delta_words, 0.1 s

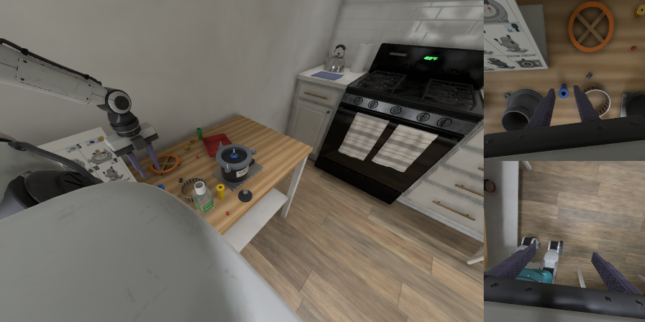R 315 207 -55, 0 100 0, 71 0 -71, 128. L -336 423 418, 0 100 0, 64 0 77, 42. Base. Head 45 42. Camera 562, 0 67 74, 100 0 0

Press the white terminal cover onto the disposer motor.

R left 1 near 1 tipaway 0 L right 0 tipaway 0 B459500499
